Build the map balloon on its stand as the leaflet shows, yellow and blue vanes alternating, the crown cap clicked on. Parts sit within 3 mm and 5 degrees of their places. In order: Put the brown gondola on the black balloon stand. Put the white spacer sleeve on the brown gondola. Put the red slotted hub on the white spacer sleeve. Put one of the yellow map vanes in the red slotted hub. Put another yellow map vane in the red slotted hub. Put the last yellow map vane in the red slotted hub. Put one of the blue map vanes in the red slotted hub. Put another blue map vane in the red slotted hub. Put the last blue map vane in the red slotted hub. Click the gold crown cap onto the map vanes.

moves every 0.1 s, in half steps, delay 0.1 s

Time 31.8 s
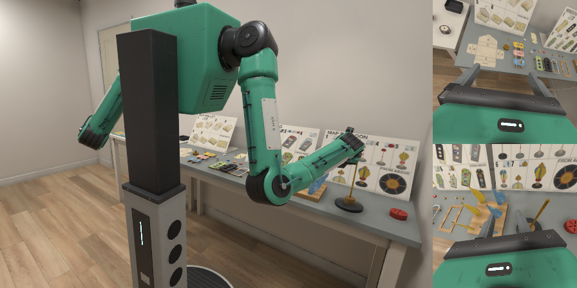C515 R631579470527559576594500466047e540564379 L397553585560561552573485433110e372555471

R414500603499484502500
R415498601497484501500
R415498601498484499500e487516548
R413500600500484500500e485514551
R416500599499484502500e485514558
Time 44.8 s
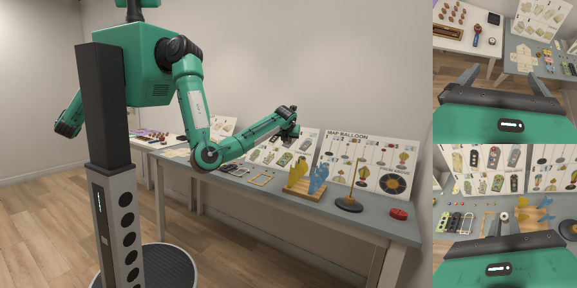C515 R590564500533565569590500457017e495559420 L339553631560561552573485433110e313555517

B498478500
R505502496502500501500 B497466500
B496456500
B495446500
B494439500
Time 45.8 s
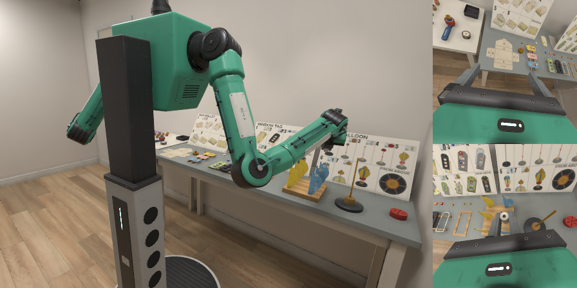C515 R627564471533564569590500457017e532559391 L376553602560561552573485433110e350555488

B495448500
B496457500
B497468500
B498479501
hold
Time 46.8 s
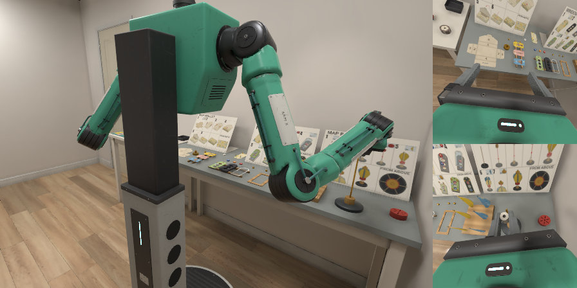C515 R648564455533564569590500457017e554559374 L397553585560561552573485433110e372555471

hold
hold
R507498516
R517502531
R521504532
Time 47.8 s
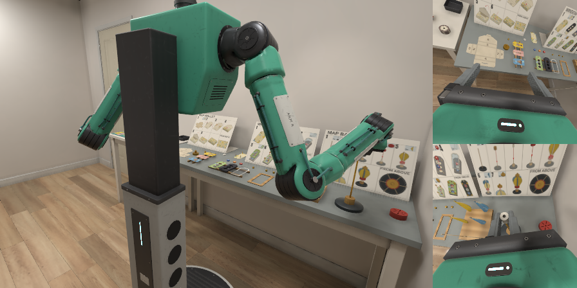C515 R653566461533564569590500457017e559560379 L397553584560561552573485433110e372555470

R500508500
R500510500
hold
hold
hold
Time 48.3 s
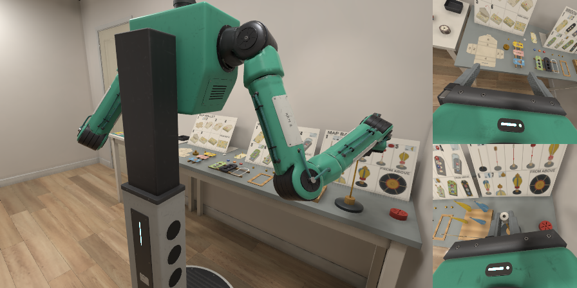C515 R653566461534563570590500457017e559560379 L397553584560561552573485433110e372555470

R499496497
R497486494
R491482479
R481486464
R479492460
R483494469
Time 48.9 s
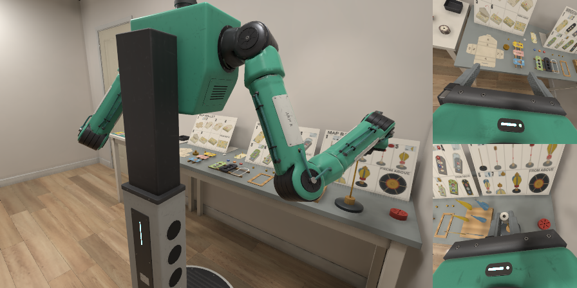C515 R651564457533564569590500457017e557560376 L398553584560561552573485433110e372555470

R492498482
hold
hold
hold
hold
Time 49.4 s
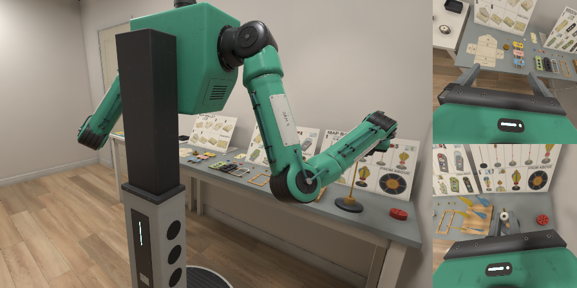C515 R649564453533564569590500457017e554559374 L397553584560561552573485433110e372555470

hold
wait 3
R505502519
R513504537
R516506544
R512508535e521502516
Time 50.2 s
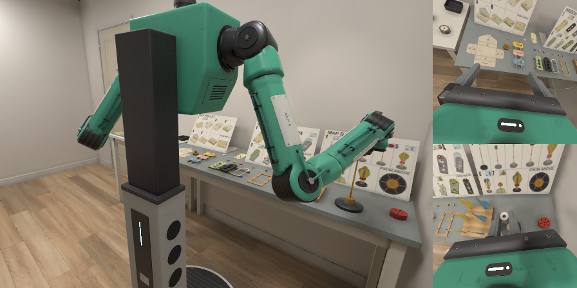C515 R651564458533564569590500457017e556560377 L397553584560561552573485433110e372555470

R507508520
R501506505
R499504497
R498506496
R498506499
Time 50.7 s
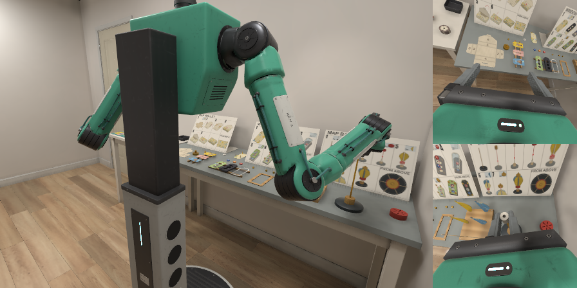C515 R652567462533564569590500457017e559560379 L397553584560561552573485433110e372555470

R498506499
hold
hold
hold
R498520499
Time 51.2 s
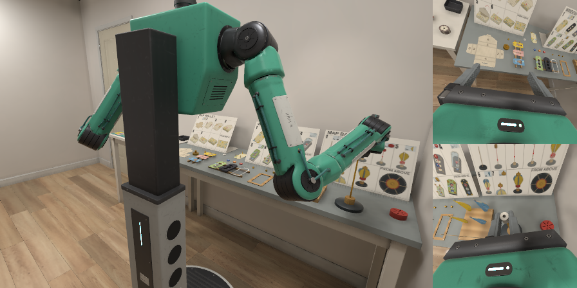C515 R652568462533564569590500457017e558561379 L397553584560561552573485433110e372555470

R498546499
R501570498
R500584500
R498594499
R499594497
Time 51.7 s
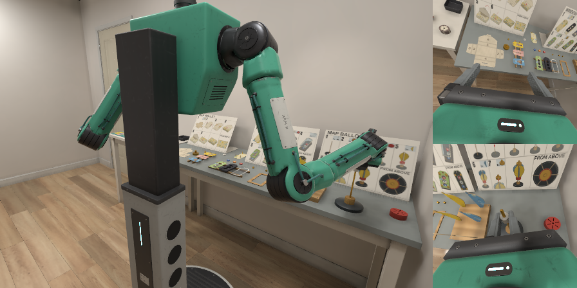C515 R652584462533564569590500457017e554563381 L397553584560561552573485433110e372555470

R501598498
R500592500e492506514
R498580499
R499564497
R499546497
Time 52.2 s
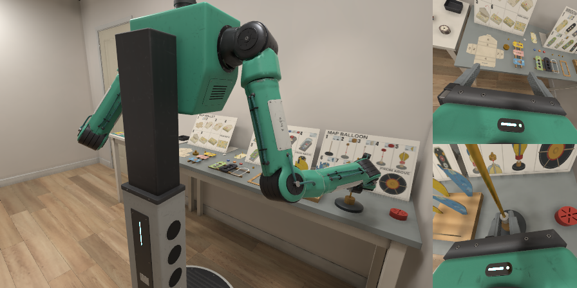C515 R652607462533564569590500457017e551565385 L397553584560561552573485433110e372555470

R499530497
R498514499
R498504499
hold
hold
R498502499500500500517
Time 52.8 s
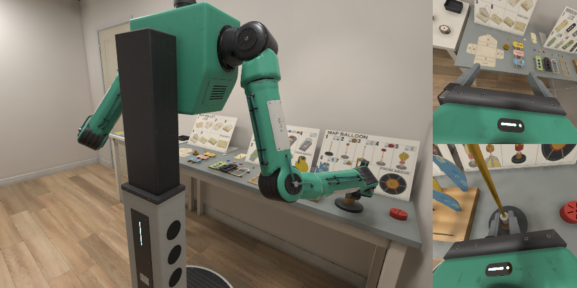C515 R652613462533564569590500457017e550566387 L397553584560561552573485433110e372555470

hold
R501498498
hold
R497488489
R486476471
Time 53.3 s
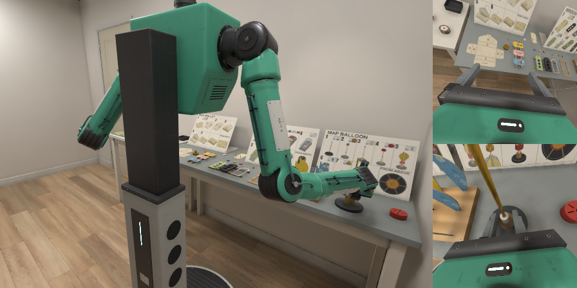C515 R652613462533564569590500457034e550566387 L397553584560561552573485433110e372555470

R490466453500502500506
R504464440502506501500
R533474443503516499520
R561496457504526498500
R581512468504532498518
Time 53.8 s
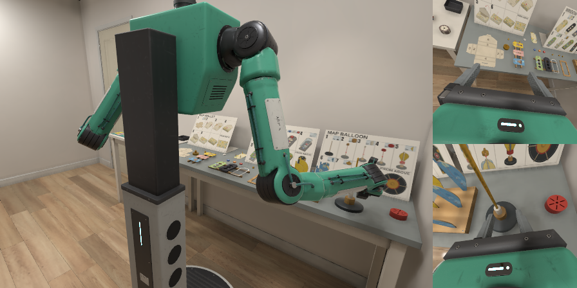C515 R654606450537564568588500452059e547564381 L397553584560561552573485433110e372555470

R589516470505536496500
R586516471505536496500
R581514470505536496500
R573510473503532495500e531504538
R560510476502526497500
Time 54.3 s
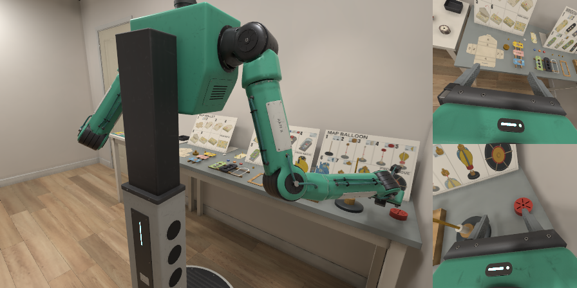C515 R676610442558559556569500428077e554566392 L397553584560561552573485433110e372555470

R545508482501520498500
R528504488501514498500
R516500493499508497500
hold
hold
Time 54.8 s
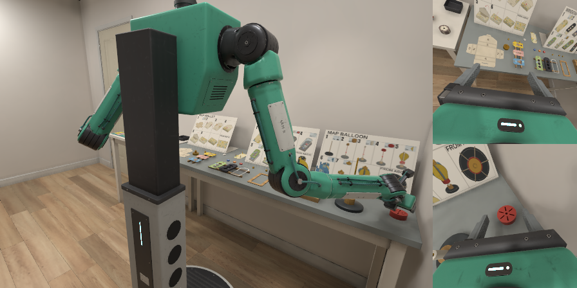C515 R687612438568557546557500418077e559566398 L397553584560561552573485433110e372555470

hold
hold
R506512506
R514528512
R519540515
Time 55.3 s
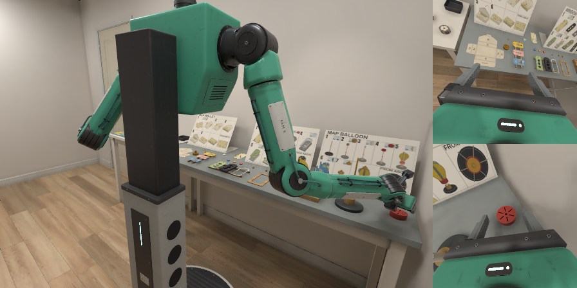C515 R687613439568557546556500417077e560566398 L397553584560561552573485433110e372555470

R519544515
R516536512
R510526506
R503514502
hold
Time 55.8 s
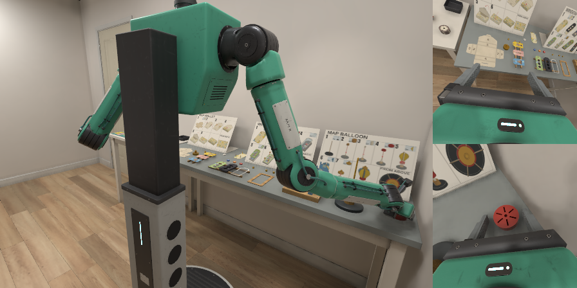C515 R692623443568557546556500417077e567565403 L397553584560561552573485433110e372555470

hold
R498498499500500500460
R499498497500500500460
R499498497502500501460
R499498497502500501490
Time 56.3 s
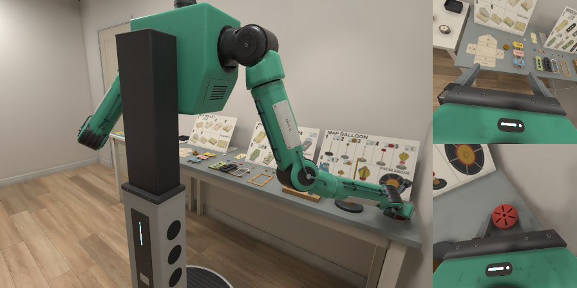C515 R692623442568557546556500417055e567564403 L397553584560561552573485433110e372555470

R498498499500500500490
R498498499500500500490
hold
hold
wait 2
R498476499
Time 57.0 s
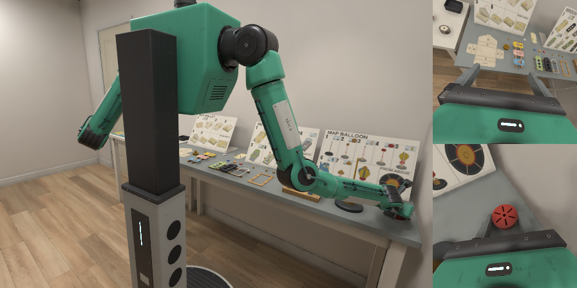C515 R692623442567558546556500417054e567564403 L397553584560561552573485433110e372555470

R496454500
R481438501500498500500
R463436504500494500500
R445428508501490498500e447510468
R432422510501490498500e442508465
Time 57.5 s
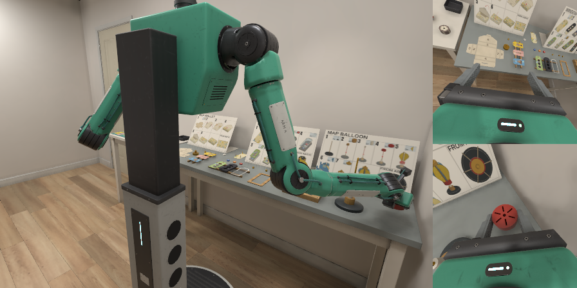C515 R687610443566558548559500419054e561566401 L397553584560561552573485433110e372555470

R425420510500488500500
R425420510500488500500
R427422511500488500500
R426420513502488501500
R427420511503486499500e460496466
